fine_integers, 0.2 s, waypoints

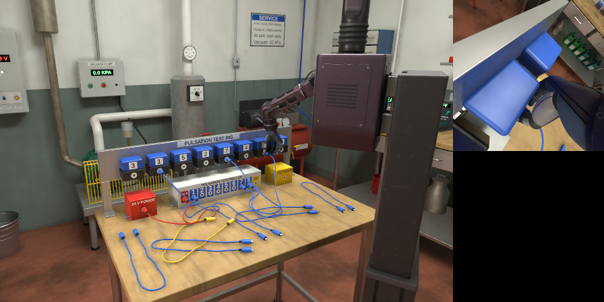R 450 -479 983, 21 32 -92, -44 -81 -38, 24, tips 12 20 105, 18 57 106, 4 56 105, -11 56 102, -24 59 92. Base. Camera -100 861 1414, 48 -83 -28, -87 -50 0
45021,-47926,98268,-26813,6869,-1844,2384,1237,2030,10463,1825,5714,10563,350,5635,10547,-1096,5649,10241,-2423,5947,9248,0,0,0

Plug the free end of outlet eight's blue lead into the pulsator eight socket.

44962,-47935,98273,-26808,6870,-1845,2974,1237,1830,10463,1720,6079,10564,346,6004,10559,-1023,6086,10170,-2358,6197,9159,-9,0,-2
